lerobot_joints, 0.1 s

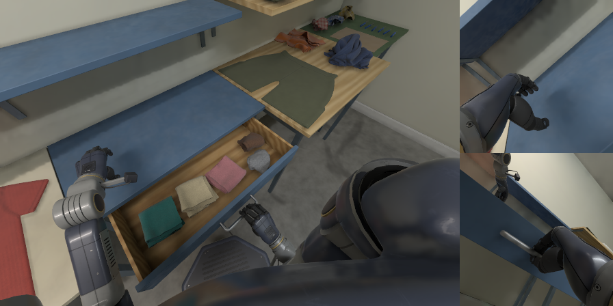R joints 64 -37 10 76 96 -106 -140, 247 -124 707, 81 36 -46, 41 20 89, 0, tips 15 41 123, 21 51 125, 6 47 124, -13 52 121, -28 56 109. L joints -54 -6 61 121 0 -53 6, 495 267 875, 46 8 -88, -87 -14 -47, 68, tips 15 -5 124, 21 -88 126, 4 -88 125, -12 -89 121, -27 -89 109. Torso joints 525. Base. Head -18 56. Camera 100 -21 1374, 53 -17 -83, -31 -95 0
{"right_j1.pos": 63.7, "right_j2.pos": -37.3, "right_j3.pos": 10.2, "right_j4.pos": 76.4, "right_j5.pos": 95.7, "right_j6.pos": -106.3, "right_j7.pos": -140.0, "right_grip.pos": 0, "right_thumb_x.pos": 15.4, "right_thumb_y.pos": 40.6, "right_thumb_z.pos": 123.1, "right_index_x.pos": 21.2, "right_index_y.pos": 50.8, "right_index_z.pos": 125.2, "right_middle_x.pos": 6.0, "right_middle_y.pos": 47.2, "right_middle_z.pos": 124.2, "right_ring_x.pos": -12.5, "right_ring_y.pos": 52.4, "right_ring_z.pos": 120.9, "right_little_x.pos": -27.6, "right_little_y.pos": 56.3, "right_little_z.pos": 109.2, "left_j1.pos": -54.2, "left_j2.pos": -6.3, "left_j3.pos": 61.1, "left_j4.pos": 120.9, "left_j5.pos": 0.0, "left_j6.pos": -52.9, "left_j7.pos": 6.0, "left_grip.pos": 71, "left_thumb_x.pos": 15.0, "left_thumb_y.pos": -4.9, "left_thumb_z.pos": 124.3, "left_index_x.pos": 20.9, "left_index_y.pos": -87.6, "left_index_z.pos": 125.8, "left_middle_x.pos": 4.0, "left_middle_y.pos": -88.1, "left_middle_z.pos": 125.4, "left_ring_x.pos": -12.4, "left_ring_y.pos": -88.9, "left_ring_z.pos": 121.3, "left_little_x.pos": -27.3, "left_little_y.pos": -89.1, "left_little_z.pos": 109.2, "t1.pos": 524.5, "forward.pos": 0.0, "left.pos": 0.0, "turn_left.pos": 0.0, "pan.pos": -18.0, "tilt.pos": 55.9}

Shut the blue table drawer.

{"right_j1.pos": 64.0, "right_j2.pos": -37.4, "right_j3.pos": 9.6, "right_j4.pos": 76.5, "right_j5.pos": 95.9, "right_j6.pos": -106.1, "right_j7.pos": -139.5, "right_grip.pos": 0, "right_thumb_x.pos": 20.2, "right_thumb_y.pos": 73.5, "right_thumb_z.pos": 104.4, "right_index_x.pos": 19.0, "right_index_y.pos": 31.2, "right_index_z.pos": 115.0, "right_middle_x.pos": 5.0, "right_middle_y.pos": 39.2, "right_middle_z.pos": 119.2, "right_ring_x.pos": -11.5, "right_ring_y.pos": 49.7, "right_ring_z.pos": 120.0, "right_little_x.pos": -27.6, "right_little_y.pos": 54.3, "right_little_z.pos": 108.2, "left_j1.pos": -54.2, "left_j2.pos": -6.4, "left_j3.pos": 61.1, "left_j4.pos": 120.9, "left_j5.pos": 0.0, "left_j6.pos": -52.9, "left_j7.pos": 6.0, "left_grip.pos": 71, "left_thumb_x.pos": 15.1, "left_thumb_y.pos": -5.0, "left_thumb_z.pos": 124.3, "left_index_x.pos": 20.9, "left_index_y.pos": -87.8, "left_index_z.pos": 125.8, "left_middle_x.pos": 4.0, "left_middle_y.pos": -88.1, "left_middle_z.pos": 125.4, "left_ring_x.pos": -12.6, "left_ring_y.pos": -88.6, "left_ring_z.pos": 122.1, "left_little_x.pos": -27.6, "left_little_y.pos": -91.2, "left_little_z.pos": 109.1, "t1.pos": 524.6, "forward.pos": 0.0, "left.pos": 0.0, "turn_left.pos": 0.0, "pan.pos": -17.9, "tilt.pos": 55.9}
